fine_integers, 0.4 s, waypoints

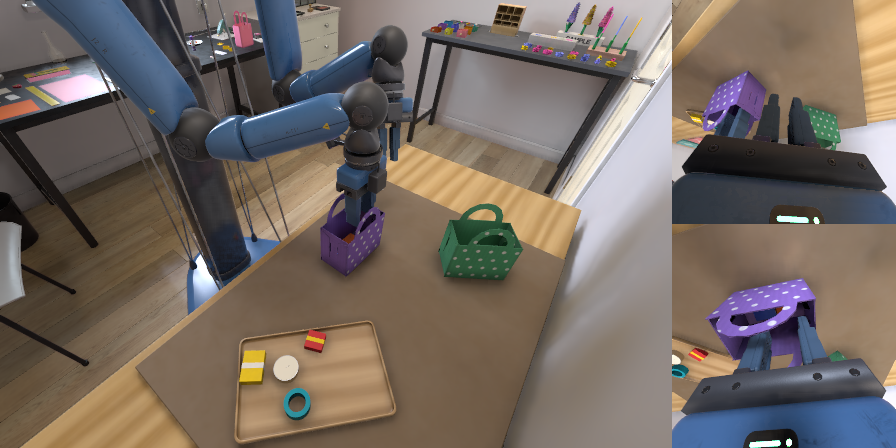R 501 29 112, 5 0 -100, 2 100 0, 37. L 461 186 160, 31 -27 -91, 65 76 0, 16. Base. Camera 768 -385 552, -45 56 -69, 77 64 2
50119,2874,11224,277,30899,-33,3717,46069,18566,16013,9570,25710,-2046,1643,0,0,0

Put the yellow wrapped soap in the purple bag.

50529,511,18042,-430,27912,109,4217,46028,18565,16030,9569,25706,-2042,1642,12,-8,2
